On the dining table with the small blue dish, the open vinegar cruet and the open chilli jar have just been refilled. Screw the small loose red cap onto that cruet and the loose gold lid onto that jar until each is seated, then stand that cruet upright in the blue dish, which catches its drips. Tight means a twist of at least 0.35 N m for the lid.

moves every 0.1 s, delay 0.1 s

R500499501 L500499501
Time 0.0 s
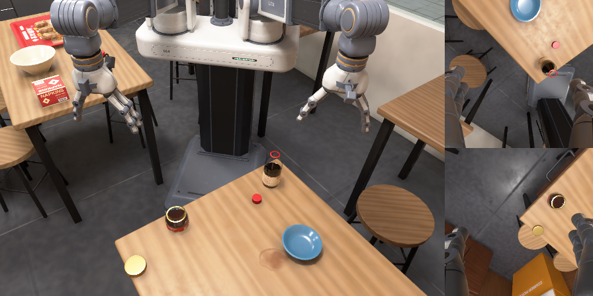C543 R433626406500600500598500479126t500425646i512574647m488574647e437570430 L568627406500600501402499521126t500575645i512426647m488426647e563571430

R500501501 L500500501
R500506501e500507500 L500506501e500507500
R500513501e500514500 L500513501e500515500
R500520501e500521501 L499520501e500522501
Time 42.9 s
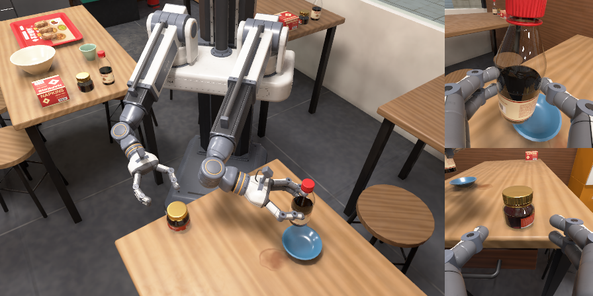C543 R456697409557526422419500441077t500452646i512546646m488547646e429670478 L553682379594526478477500403049t500533645i512468647m488468646e503660414

L504509486
L501502496500501500500
hold
hold
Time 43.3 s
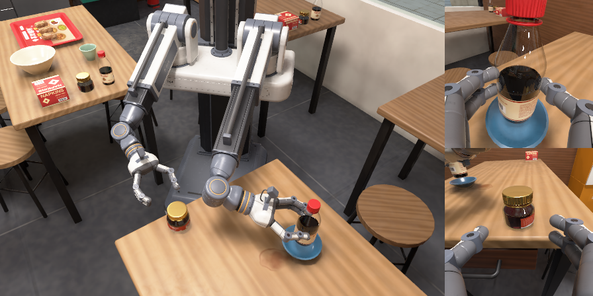C543 R456697409557526422419500441077t500452646i512546646m488547646e429670478 L555685373594526477476500403049t500533645i512468647m488468646e504663411

hold
hold
L500500501
L500502500
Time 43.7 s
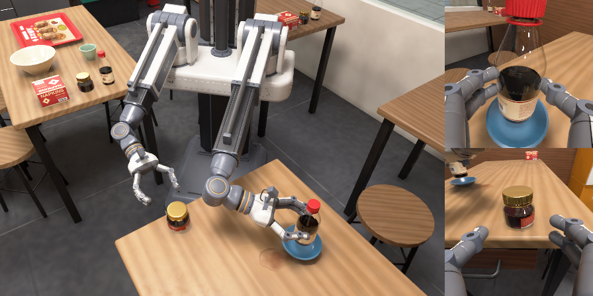C543 R456697409557526422419500441077t500452646i512546646m488547646e429670478 L555685373594526477476500403049t500533645i512468647m488468646e504663411

L500504500
L500504500
L500504501
L499504501
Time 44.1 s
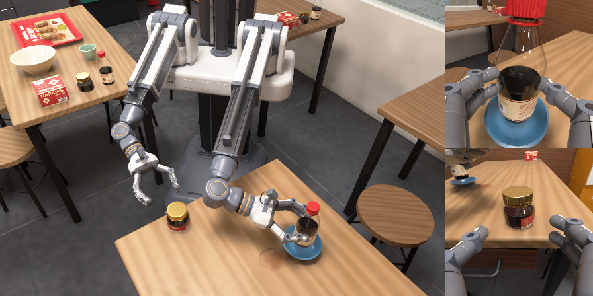C543 R456697409557526422419500441077t500452646i512546646m488547646e429670478 L555687373594526477476500403049t500533645i512468647m488468646e504665411

L499504501
L500503501
L500504501
L500504501
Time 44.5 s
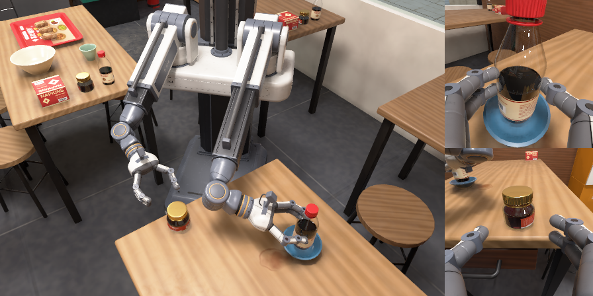C543 R456697409557526422419500441077t500452646i512546646m488547646e429670478 L555690373594526477476500403049t500533645i512468647m488468646e504667411

L500504501
L500504501
L500504501
L500504501
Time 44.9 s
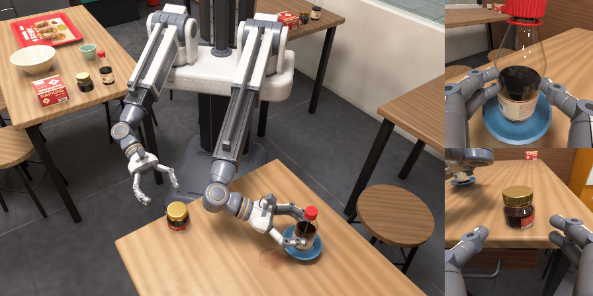C543 R456697409557526422419500441077t500452646i512546646m488547646e429670478 L555692373594526477476500403049t500533645i512468647m488468646e504669411

L500504501
L500504501
L500498501
hold
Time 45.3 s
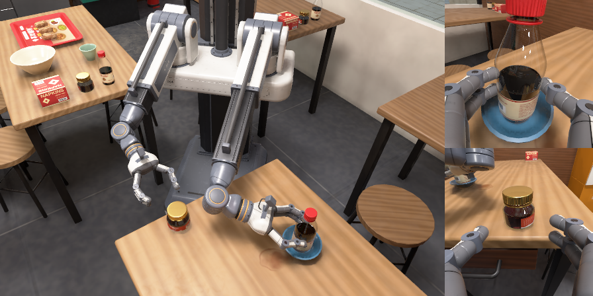C543 R456697409557526422419500441077t500452646i512546646m488547646e429670478 L555694373594526477476500403049t500533645i512468647m488468646e504670410

hold
hold
hold
hold
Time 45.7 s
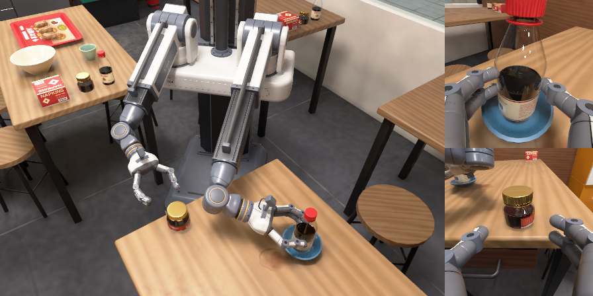C543 R456697409557526422419500441077t500452646i512546646m488547646e429670478 L555694373594526477476500403049t500533645i512468647m488468646e504670411

Lt500484496i500513497m500513497
L499498501t500495499i500504499m500504499
Lt500501500i500499500m500499500
L498498501t500502500i500498500m500498500
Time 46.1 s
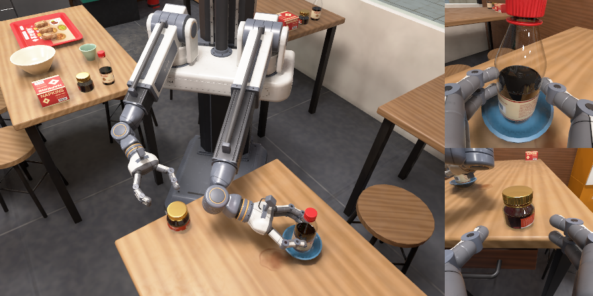C543 R456697409557526422419500441077t500452646i512546646m488547646e429670478 L555694373594526477476500403050t500534645i512467647m488467646e504670411

L498498501t500503500i500497500m500497500
L496497502t500504500i500496500m500496500
L489496504t500513500i500488500m500488500
L481494506t500515500i500485500m500485500
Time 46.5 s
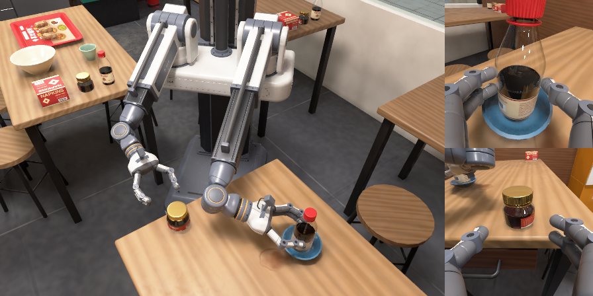C543 R456697409557526422419500441077t500452646i512546646m488547646e429670478 L554693373594526477476500403056t500537645i512464647m488464646e503670411

L470491508
L463489509
L466490509i500498500
L475492507
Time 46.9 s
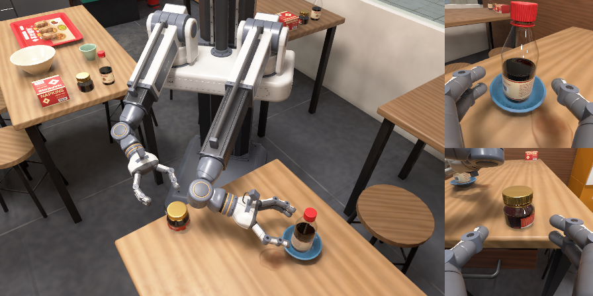C543 R456697409557526422419500441077t500452646i512546646m488547646e429670478 L542691376594526477476500403084t500551645i512450647m488450646e493667413

L486495504
hold
hold
hold
